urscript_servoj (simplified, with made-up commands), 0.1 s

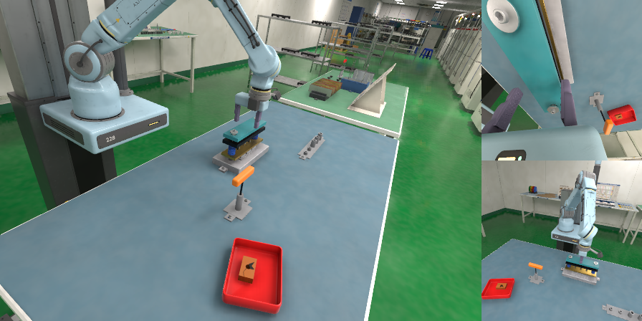R joints -33 41 -12 96 -2 50 93, 552 233 146, 1 0 -100, 100 1 1, 66. Torso joints 575. Base. Camera 900 -495 486, -40 76 -52, 84 53 13
servoj([-0.5813, 0.7194, -0.2046, 1.6819, -0.0398, 0.8737, 1.6162])
rq_move(22)
set_torso([0.575])
set_base([0.000, 0.000, 0.0000])

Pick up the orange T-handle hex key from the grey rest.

servoj([-0.5192, 0.6881, -0.2119, 1.6520, -0.0731, 0.9493, 1.5387])
rq_move(132)
